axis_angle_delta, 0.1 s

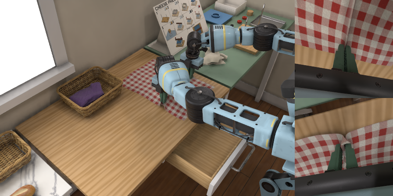R 666 -145 825, -1 1 -100, -100 1 1, 9. L 657 95 826, 0 0 -100, -100 -2 0, 2. Base. Camera 121 850 1687, 47 -56 -68, -77 -64 0

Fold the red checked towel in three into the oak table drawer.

right position: -0.1 -0.1 1.6; rotation: -0.82 -0.50 -0.27 0.1; gripper: 0.4
left position: -0.1 0.0 1.5; rotation: -0.03 0.85 -0.52 0.1; gripper: 0.4
base: 0.0 0.0 0.0
